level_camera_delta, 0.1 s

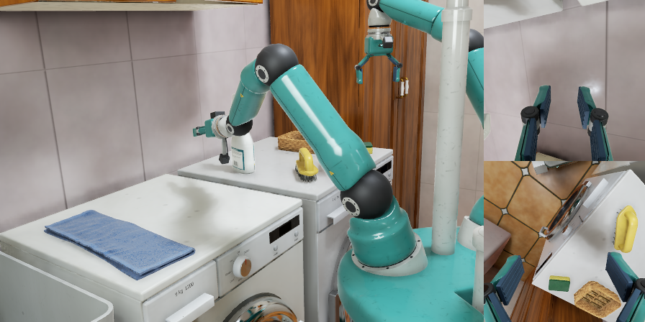R 395 170 1439, 0 100 0, -100 0 -4, 96. L -136 296 1472, -50 25 83, -86 -10 -49, 34. Camera 469, -1 26 97, 100 5 0

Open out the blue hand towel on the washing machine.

R500500500 L456504467490493499500
